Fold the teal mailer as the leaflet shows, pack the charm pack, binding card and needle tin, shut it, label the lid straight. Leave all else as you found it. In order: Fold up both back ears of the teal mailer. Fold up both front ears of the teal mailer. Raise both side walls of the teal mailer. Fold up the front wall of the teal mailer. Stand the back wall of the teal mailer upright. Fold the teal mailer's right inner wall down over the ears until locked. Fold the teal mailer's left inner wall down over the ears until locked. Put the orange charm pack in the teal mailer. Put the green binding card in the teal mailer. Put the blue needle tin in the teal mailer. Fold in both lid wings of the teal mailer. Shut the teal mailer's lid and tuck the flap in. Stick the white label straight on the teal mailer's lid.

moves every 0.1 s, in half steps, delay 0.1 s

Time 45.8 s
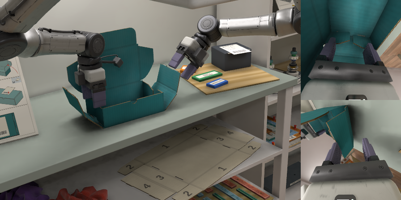C523 R516630610436568463559573534057e616580590 L450633573499600500548500412074e410560507

R441526463
R425506454
R427502454499500497500
R437502460504500491500
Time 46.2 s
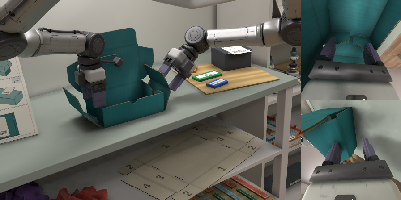C523 R501633602437568464559573534057e605586587 L450633573499600500548500412074e410560507

R452506468509500482492
R468512476515500474500
R475514481516500470500 L506516494
R484514487518500466500
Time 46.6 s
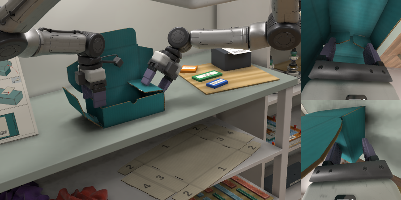C523 R493635597449581471571559540053e595588588 L450633573499600500548500412074e410560507

R493514493520500463492
R498514496520500463492
R501514496519500465492
R501514496519500465492
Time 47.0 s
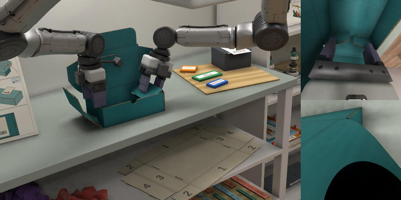C523 R492637597472595484583532546037e586588590 L450633573500600500548500412074e410560507

R501514496519498465492 L505516496
R502516497518498466492
R504516498516500470492
R504516498509500482492
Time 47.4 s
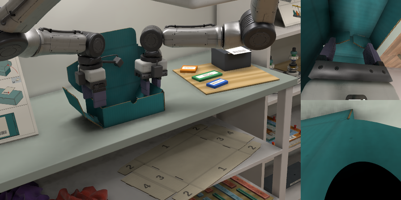C523 R494638598498600499587503549023e576587592 L450633573499600500548500412074e410560507

R504516498503500495492
R506516499
R507518500
R507518500499500502492
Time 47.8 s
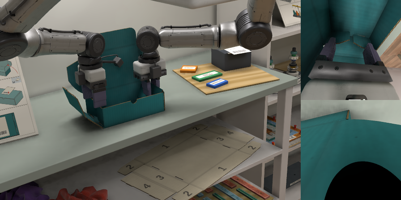C523 R494638598500600500587500549019e575587592 L450633573500600500548500412074e410560507

hold
R506518499500500500492
hold
hold
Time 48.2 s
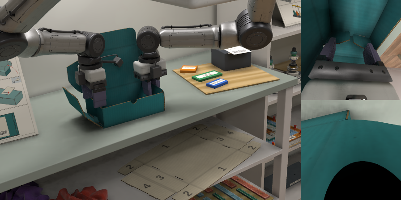C523 R494638598500600500587500549018e576587592 L450633573500600500548500412074e410560507

R502518497491500513500e521500502
R501518496486500522500
R501518496494500508500
R502520497505500489500
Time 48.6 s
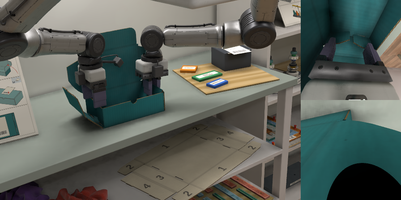C523 R494638598494600496587507549016e578587593 L450633573500600500548500412074e410560507

R501520496500500500492
R501518496492500516500
R501518496497500505500
R502518497505500489500
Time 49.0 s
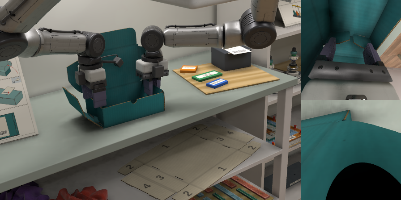C523 R494638598495600497587506549014e578587593 L450633573499600500548500412074e410560507

R501518496499500502500
R501518496489500517500
R502518497497500505495
R502518497507500486500
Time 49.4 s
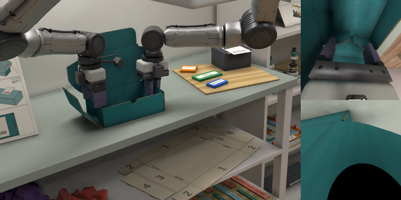C523 R495639598494600496587507549012e579587593 L450633573500600500548500412074e410560507

R502518497507500486492
R501516496
hold
R501516496500500500500
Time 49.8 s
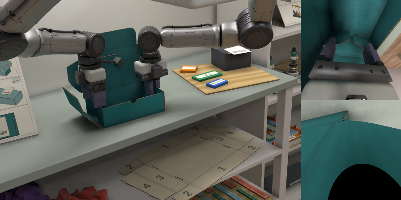C523 R495639598501600500587500549010e576587593 L450633573499600500548500412074e410560507

hold
hold
hold
R499516494500500500510
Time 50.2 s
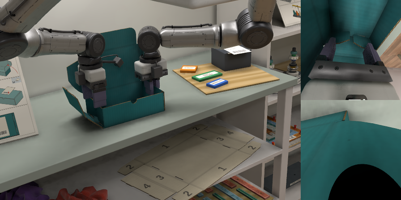C523 R495639598501600500587499549010e576587593 L450633573499600500548500412074e410560507

R499516494500500500505
hold
hold
hold
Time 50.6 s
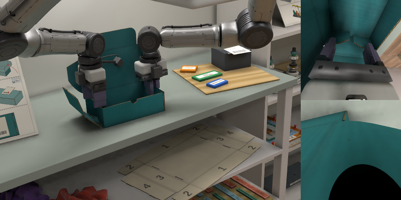C523 R494639598501600500587499549015e576587593 L450633573500600500548500412074e410560507

hold
R506508499503496495511
R509506501508486484500
R511504502514478476519
